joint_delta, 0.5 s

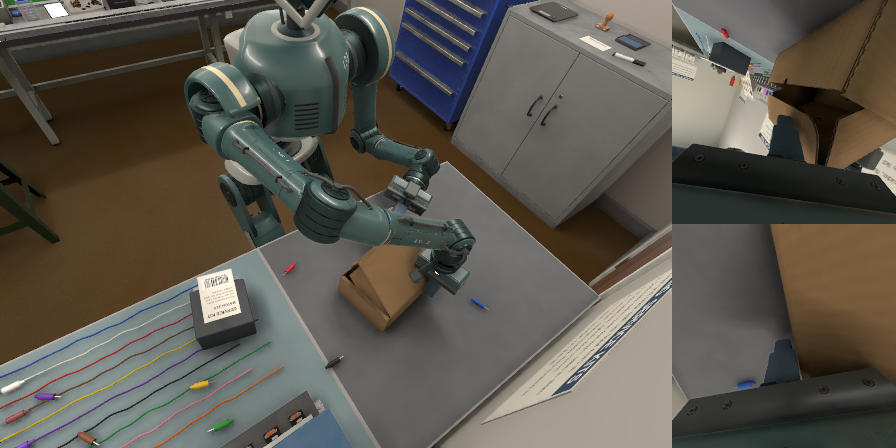R joints 92 7 -118 67 98 -64 -28, 548 -36 39, 9 -1 -100, -99 5 -9, 0. L joints 2 9 -15 119 70 -70 -43, 382 -15 127, 22 -94 -26, 95 26 -16, 0. Torso joints 389. Base. Camera 588 -535 813, -35 49 -79, 74 67 9

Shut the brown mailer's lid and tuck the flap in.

R503497462531438562568501 L485509490462513535377501 T503 B500500500
